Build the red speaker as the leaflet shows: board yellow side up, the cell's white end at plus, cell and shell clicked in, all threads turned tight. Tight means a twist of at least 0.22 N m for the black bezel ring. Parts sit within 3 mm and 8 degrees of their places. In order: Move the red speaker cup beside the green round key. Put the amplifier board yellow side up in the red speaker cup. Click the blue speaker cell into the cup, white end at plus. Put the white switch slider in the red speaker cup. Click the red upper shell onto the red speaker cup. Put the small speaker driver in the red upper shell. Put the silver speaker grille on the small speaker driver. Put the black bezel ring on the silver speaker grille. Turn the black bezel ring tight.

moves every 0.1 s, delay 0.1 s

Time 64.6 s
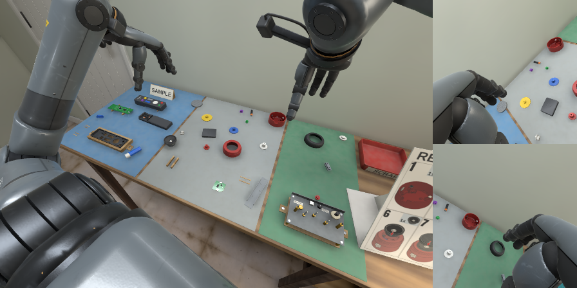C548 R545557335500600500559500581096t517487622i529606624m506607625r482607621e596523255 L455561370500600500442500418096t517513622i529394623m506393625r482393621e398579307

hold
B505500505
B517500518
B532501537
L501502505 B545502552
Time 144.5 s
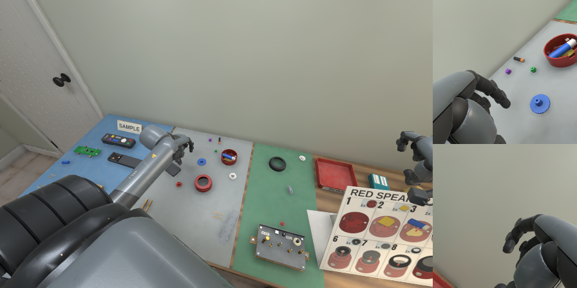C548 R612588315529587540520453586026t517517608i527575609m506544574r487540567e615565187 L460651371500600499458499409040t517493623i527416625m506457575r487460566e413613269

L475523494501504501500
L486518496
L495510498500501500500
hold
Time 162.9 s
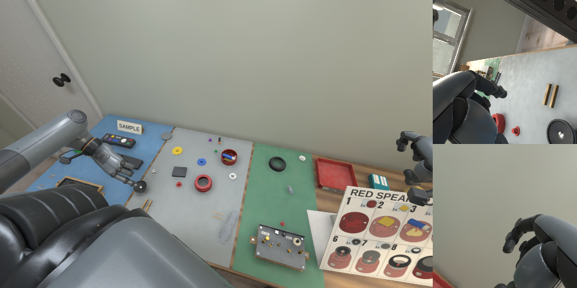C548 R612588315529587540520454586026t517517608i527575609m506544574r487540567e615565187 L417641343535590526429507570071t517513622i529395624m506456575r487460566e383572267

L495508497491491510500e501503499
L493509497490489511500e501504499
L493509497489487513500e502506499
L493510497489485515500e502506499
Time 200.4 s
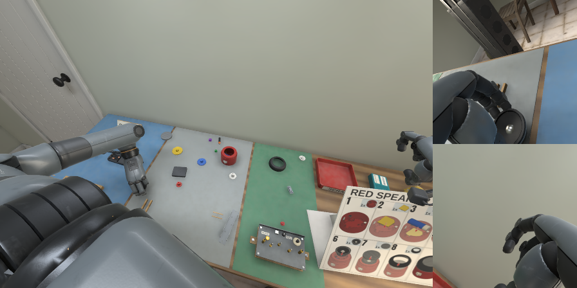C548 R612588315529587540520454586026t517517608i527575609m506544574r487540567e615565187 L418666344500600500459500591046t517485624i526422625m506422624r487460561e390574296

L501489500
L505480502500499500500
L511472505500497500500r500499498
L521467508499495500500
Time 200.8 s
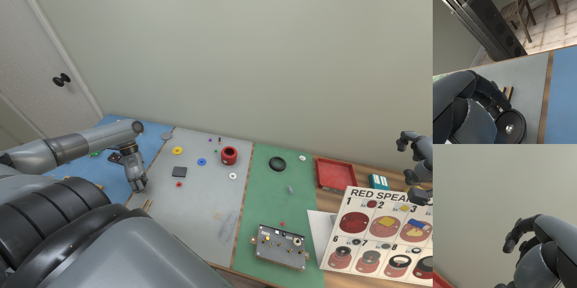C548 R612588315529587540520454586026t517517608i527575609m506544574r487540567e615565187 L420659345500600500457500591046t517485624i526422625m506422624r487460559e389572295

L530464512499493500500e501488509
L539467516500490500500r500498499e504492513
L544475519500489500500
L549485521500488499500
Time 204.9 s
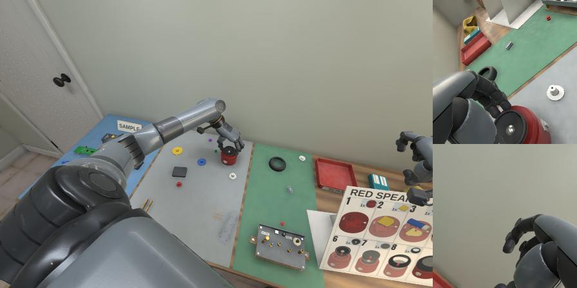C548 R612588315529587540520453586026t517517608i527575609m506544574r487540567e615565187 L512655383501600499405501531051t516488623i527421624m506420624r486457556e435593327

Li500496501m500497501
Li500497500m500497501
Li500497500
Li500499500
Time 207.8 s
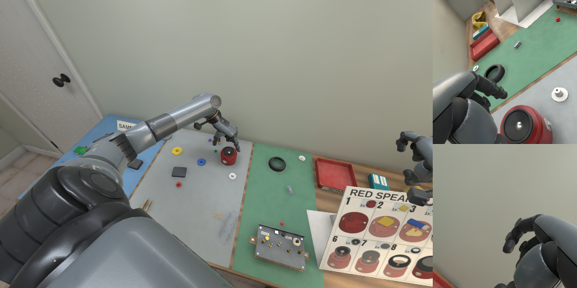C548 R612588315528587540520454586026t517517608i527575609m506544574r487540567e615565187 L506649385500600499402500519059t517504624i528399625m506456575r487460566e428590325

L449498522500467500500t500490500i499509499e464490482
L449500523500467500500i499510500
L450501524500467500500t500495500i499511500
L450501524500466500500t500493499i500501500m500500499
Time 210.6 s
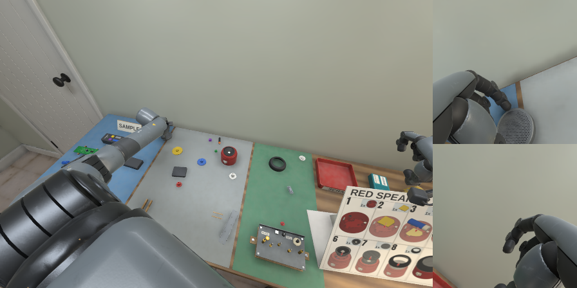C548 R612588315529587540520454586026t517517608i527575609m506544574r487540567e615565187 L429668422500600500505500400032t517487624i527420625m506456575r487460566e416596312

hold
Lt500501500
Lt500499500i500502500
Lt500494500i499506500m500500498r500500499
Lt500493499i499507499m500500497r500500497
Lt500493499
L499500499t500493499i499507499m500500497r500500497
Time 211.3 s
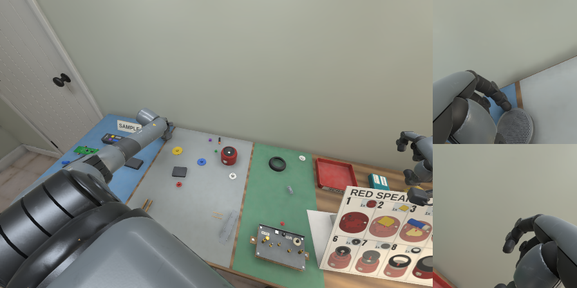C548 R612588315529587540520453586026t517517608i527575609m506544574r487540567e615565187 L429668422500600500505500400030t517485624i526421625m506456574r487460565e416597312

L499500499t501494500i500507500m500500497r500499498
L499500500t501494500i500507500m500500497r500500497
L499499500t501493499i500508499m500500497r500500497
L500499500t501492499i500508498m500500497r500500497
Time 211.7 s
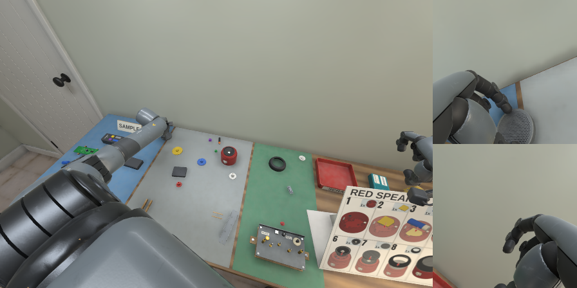C548 R612588315529587540520454586026t517517608i527575609m506544574r487540567e615565187 L429668422500600500505500400023t517481623i526426625m506456570r487459562e416597312

L500499500t501495499i500505499m500500497r500499498
L500498500t500497500i500503500
Lt500497500i500503500r500499500
L500497501t500496500i500504500
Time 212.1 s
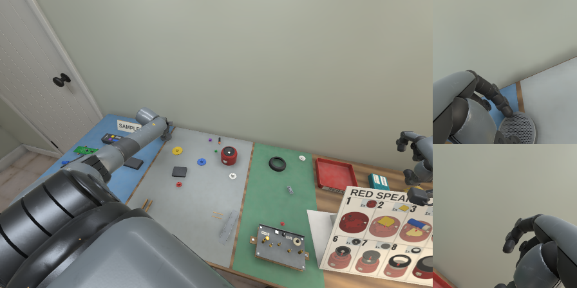C548 R612588315529587540520454586026t517517608i527575609m506544574r487540567e615565187 L429668422500600499505499400013t518474622i525432624m506456567r487459559e416596312

Lt499501501i500499501m500500509r500501508
Lt499499501i500500501
Lt499499501i500502501m500500507
Lt500503500i500498500
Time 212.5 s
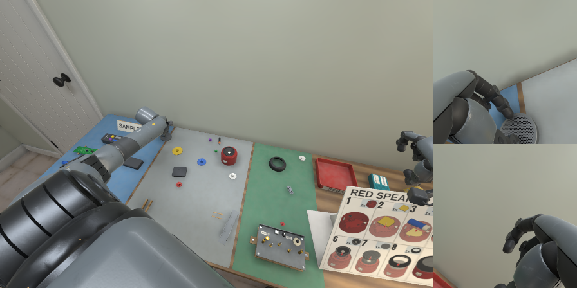C548 R612588315529587540520454586026t517517608i527575609m506544574r487540567e615565187 L429667422500600500505500400011t517473623i525434625m506457573r487460565e415596312

L500497500t500510500i501491500
L500492500t500515500i501485500
L499489500
L499489499
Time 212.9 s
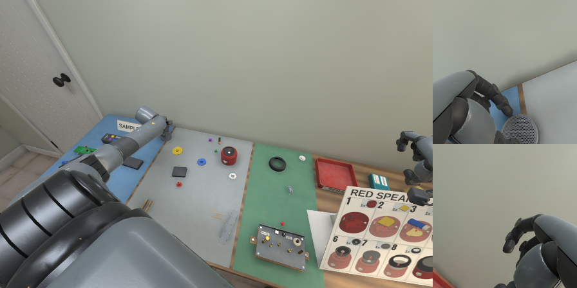C548 R612588315529587540520454586026t517517608i527575609m506544574r487540567e615565187 L429665422500600500505500400022t517480623i526427625m506456575r487460567e415596312

L500491499500499500500
L499492500
L500493500
L500495500
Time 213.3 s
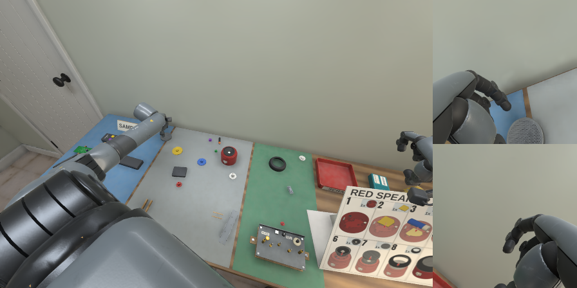C548 R612588315529587540520454586026t517517608i527575609m506544574r487540567e615565187 L429661422500600500506500400032t517487623i527421625m506456575r487460567e413594311

hold
hold
hold
L500505497
L500510495
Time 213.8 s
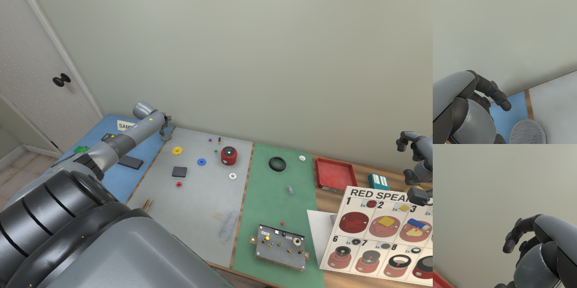C548 R612588315529587540520454586026t517517608i527575609m506544574r487540567e615565187 L429660422500600500506500400032t517487623i527421625m506456575r487460567e412594311

L500513495
L500514497
L500514499
L500511500
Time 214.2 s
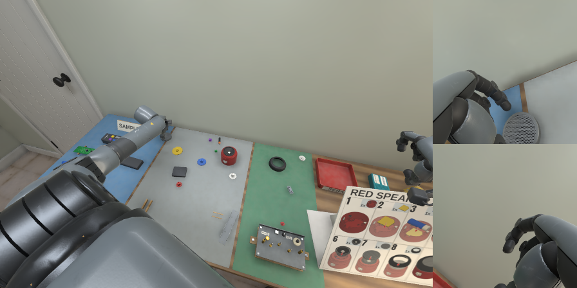C548 R612588315529587540520454586026t517517608i527575609m506544574r487540567e615565187 L429665420500600500506500400032t517487623i527421625m506456575r487460567e413596310

L500508500
L500505500
L500503500
hold
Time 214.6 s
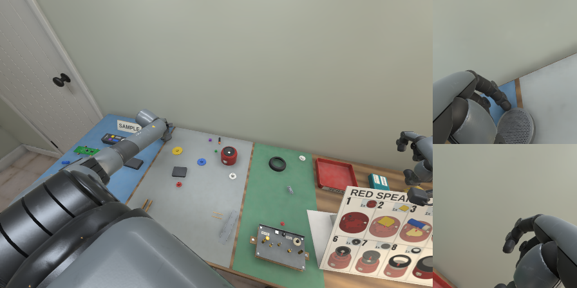C548 R612588315529587540520454586026t517517608i527575609m506544574r487540567e615565187 L429669421500600500506500400032t517487623i527420625m506456575r487460567e415597311

hold
Lt501497500i500502500
Lt501492500i500506500m500500499r500500499
Li500507500m500500497r500500497
L500501499
L500500500m500500497r500500497
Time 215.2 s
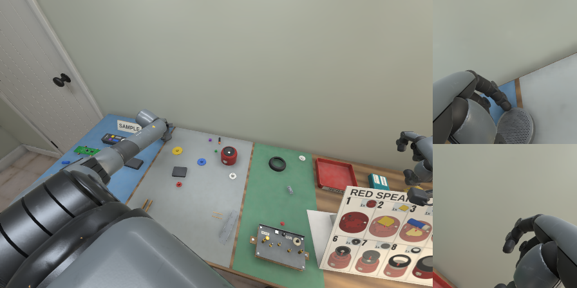C548 R612588315529587540520453586026t517517608i527575609m506544574r487540567e615565187 L429669421500600500506500400031t517486624i526421625m506456574r487460566e415597311

L499500500t501493499i500507499m500500497r500500497
Lt500492499i499507499m500500497
L499501499t500492499i499508499m500500497r500500497
L500500499t500491499i499508499m500500497r500499498
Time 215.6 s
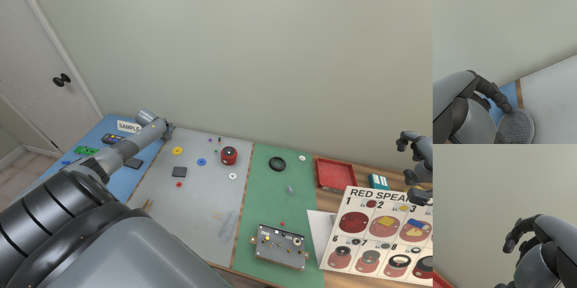C548 R612588315529587540520453586026t517517608i527575609m506544574r487540567e615565187 L429668421500600500506500400023t517481623i526426625m506456570r487460562e415597311

L500499500t501490499i499509499m500500497r500499498
L500499500t501489498i499510498m500500497r500499498
L500498500i499511498r500499498
L500497500m500499498r500499498
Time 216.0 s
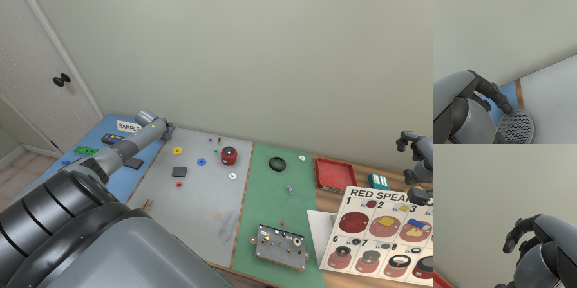C548 R612588315529587540520454586026t517517608i527575609m506544574r487540567e615565187 L429668420500600500506500400022t516480624i526426625m506456566r487459559e415597310

hold
hold
L500499500
hold
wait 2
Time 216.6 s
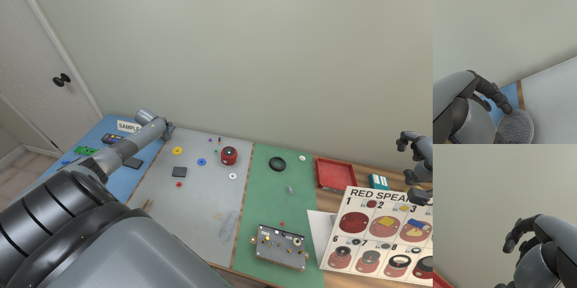C548 R612588315529587540520454586026t517517608i527575609m506544574r487540567e615565187 L429667420500600500506500400023t516480623i526426625m506455564r487458558e414597310

L500492499
L502484499
L507476496500501500500
L515471492500502500500
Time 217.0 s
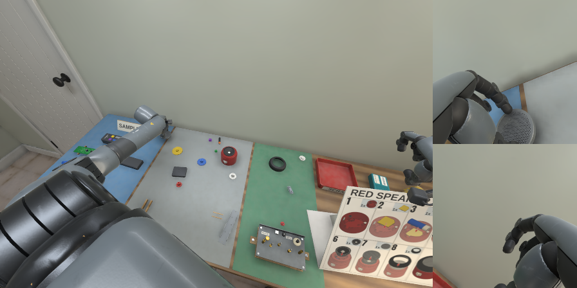C548 R612588315529587540520454586026t517517608i527575609m506544574r487540567e615565187 L429662420500600500506500400023t516480623i526426625m506455564r487458558e413596310

L526467488500503500500
L534466485499503499500
L541474482499504499500e493496496
L546483480499505499500e498500498
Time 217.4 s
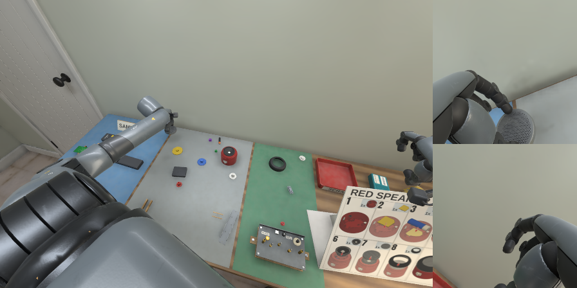C548 R612588315529587540520454586026t517517608i527575609m506544574r487540567e615565187 L441648415501600500502500400023t516480623i526426625m506455564r487458558e408593307

L550493477499506499500e503505498
L553498477499506499500
L554501477499505499500
L554501476499505499500
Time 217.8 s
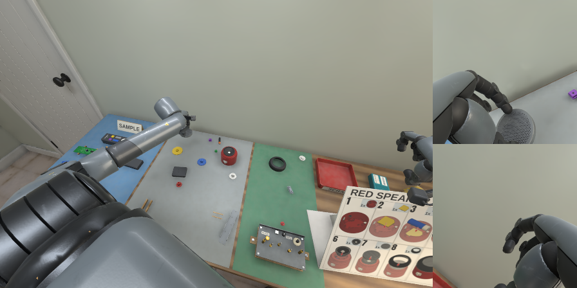C548 R612588315529587540520454586026t517517608i527575609m506544574r487540567e615565187 L463646405501600499493499400023t516480623i526426625m506455564r487458558e409595306

L554500476500506499500
L553501476500506499500
L553501477499506499500e518510506
L553501477499506499500e520509508
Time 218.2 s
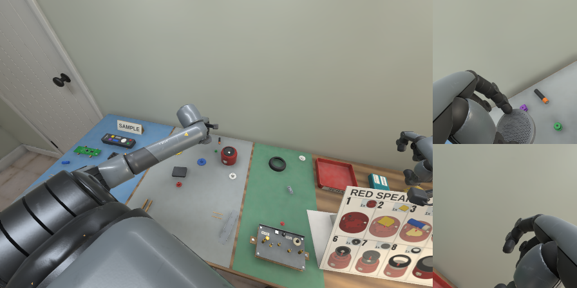C548 R612588315529587540520454586026t517517608i527575609m506544574r487540567e615565187 L486646394502600499485499401023t516480623i526426625m506455564r487458558e416601307

L550500478499506498500
L545501480499505499500
L534500485500504499500
L522500490
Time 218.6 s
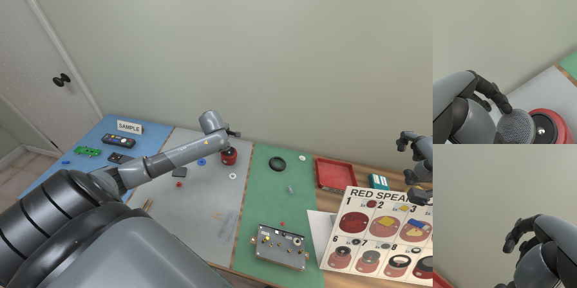C548 R612588315529587540520454586026t517517608i527575609m506544574r487540567e615565187 L507647385504600497477498403023t516480623i526426625m506455564r487458558e425605310

L510500495
hold
L500500500
hold
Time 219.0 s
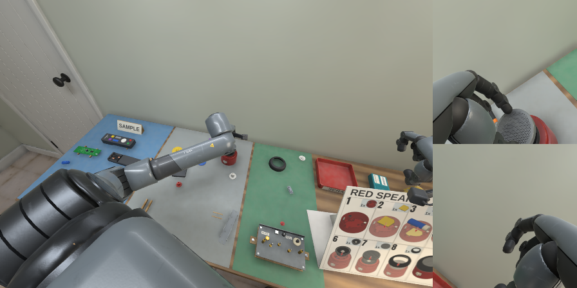C548 R612588315529587540520454586026t517517608i527575609m506544574r487540567e615565187 L511647383504600498477499403023t516480623i526426625m506455564r487458558e428606310

L500501500
L499505499500500499500
L498510498500500498500
L498511499
L499510500501500499500
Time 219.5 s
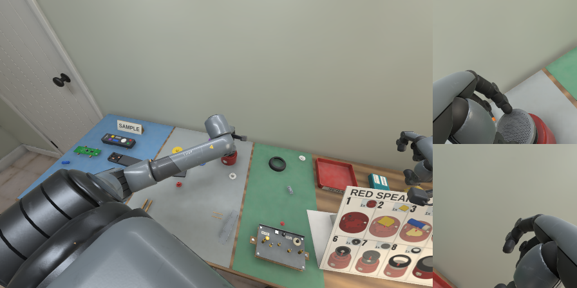C548 R612588315529587540520454586026t517517608i527575609m506544574r487540567e615565187 L511649383506600497476499403023t516480623i526426625m506455564r487458558e427607309

L500508500
L500507499
L500506500
L500505500
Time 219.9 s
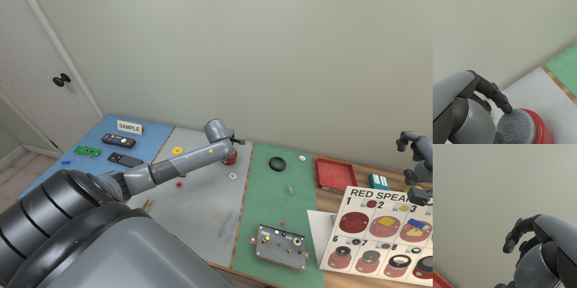C548 R612588315529587540520454586026t517517608i527575609m506544574r487540567e615565187 L510652383506600498476500403023t516480623i526426625m506455564r487458558e427608308

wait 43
Li499510498m500500499r500499499
Lt502494499i500507499m500500502r500500501
Lt502501500i500500499m500501507r500501505
Lt501506500i500495500r500503508
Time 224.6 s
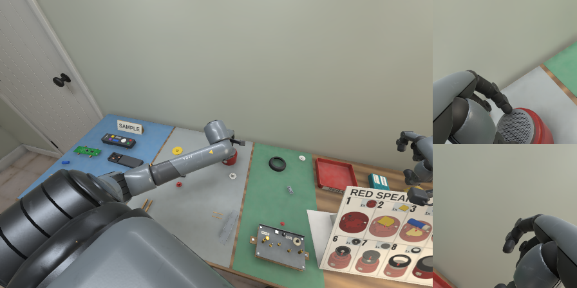C548 R612588315529587540520453586026t517517608i527575609m506544574r487540567e615565187 L511653383507600498476500403023t515480623i526426625m506455564r486457557e428608308

Lt501507500i500494500m500500506
Lt501508500i501494500m500500505r500501505
Lt500507500i500497500m500500504
Lt500505500i500499500
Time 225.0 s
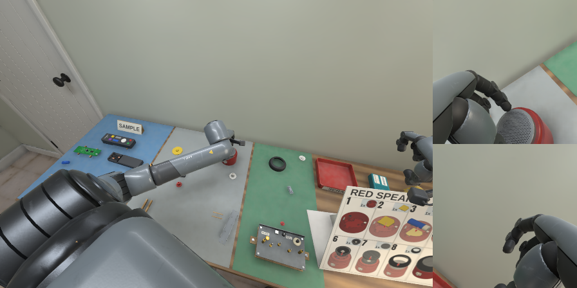C548 R612588315529587540520454586026t517517608i527575609m506544574r487540567e615565187 L511654383506600498476500403031t517486623i526421625m506456572r487460565e428608307

Lt500502500i500501500
Lt500498500i500501500
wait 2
L500499500
L500498500
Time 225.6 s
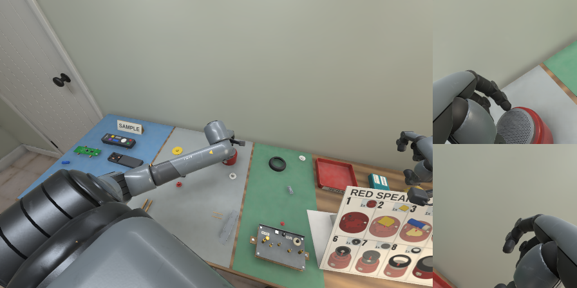C548 R612588315529587540520454586026t517517608i527575609m506544574r487540567e615565187 L511654383506600498476500403033t517488623i527420625m506456575r487460567e428608307

L500495500
L500492500
L500489500
L500489500
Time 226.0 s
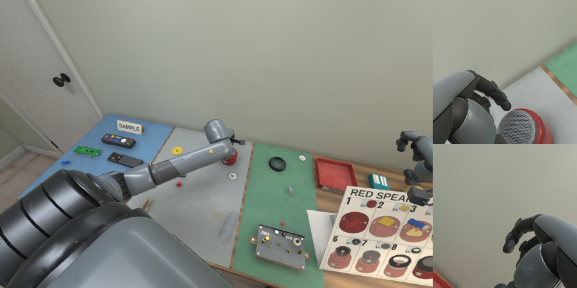C548 R612588315529587540520454586026t517517608i527575609m506544574r487540567e615565187 L511652383506600498476500403033t517488623i527420625m506456575r487460567e427608308

L500491500
L500495500
hold
hold
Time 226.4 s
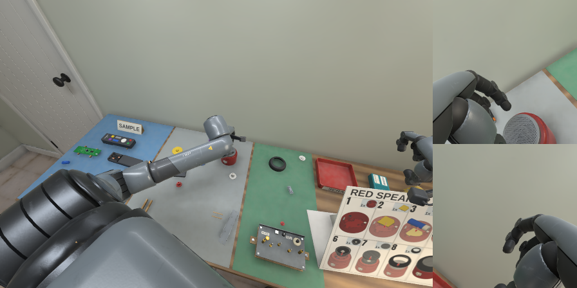C548 R612588315529587540520454586026t517517608i527575609m506544574r487540567e615565187 L511648383506600498476500403033t517488623i527420625m506456575r487460567e427607308

hold
Lt500502501i500496501m500500504
Lt500510501i501488501m500496521
Lt500519500i502480500m500474542
Lt500522498i502481499m500451544
Lt500517497m500442528
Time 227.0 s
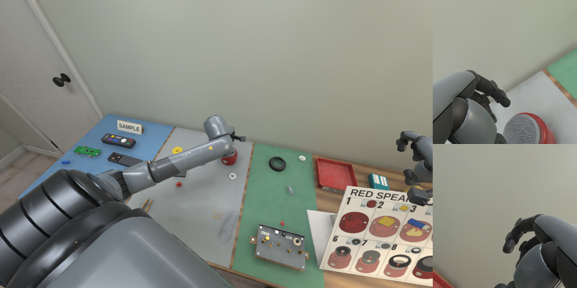C548 R612588315529587540520454586026t517517608i527575609m506544574r487540567e615565187 L511648383506600498476500403049t517496624i528409626m506453596r487460567e427607308

Li501492498m500462509
Lt500503499m500479500
Lm500492500
Lt500496501i500502500m500499500
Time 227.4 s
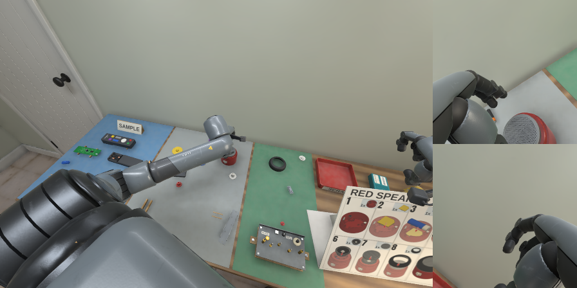C548 R612588315529587540520454586026t517517608i527575609m506544574r487540567e615565187 L511648383506600498476500403096t517513622i529395624m506398624r487460567e427607308

L515500498500503500500i500504501m500503500
L539499495500507501500t500496501m500504500e524500515
L556498494501510502500
L560498494501511502500
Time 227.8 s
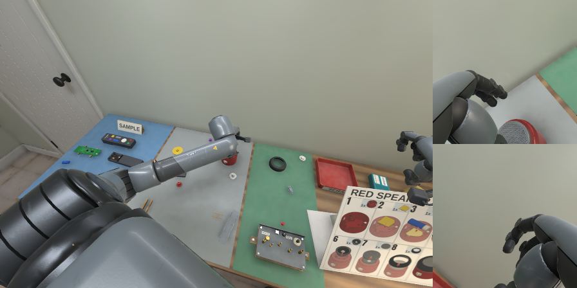C548 R612588315529587540520453586026t517517608i527575609m506544574r487540567e616565187 L519648382506600498472500404095t517509623i529397624m506397624r487460567e432607311

L560499493501511502500
L559498492501511502500
L556502493501510501500
L553508494501510501500
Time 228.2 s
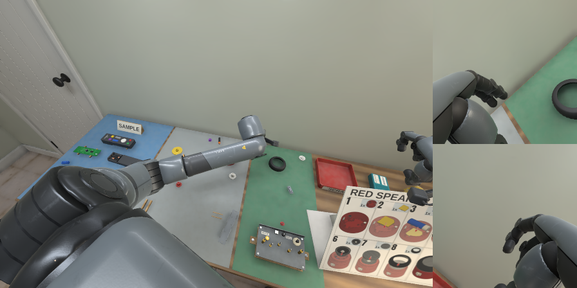C548 R612588315529587540520454586026t517517608i527575609m506544574r487540567e615565187 L544648379502600498456499410094t517508623i529398624m506398625r487460567e451607318

L546518494502509501500
L537527496502507500500
L526529497501506500500
L516523498500504500500
